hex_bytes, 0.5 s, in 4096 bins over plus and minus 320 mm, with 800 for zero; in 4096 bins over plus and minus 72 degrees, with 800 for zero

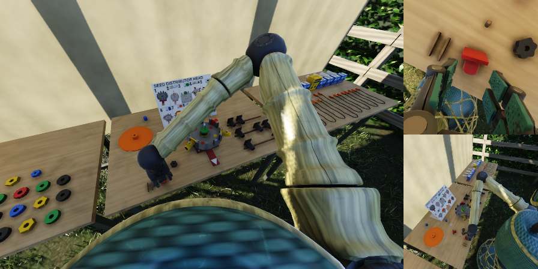R -188 616 274, -8 99 12, 83 0 56, 50. Base. Head -4 48. Camera 1492, 0 74 67, 100 0 0

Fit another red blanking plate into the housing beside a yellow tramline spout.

7DA7F38EF7FA7EC80D8CB800800800800800
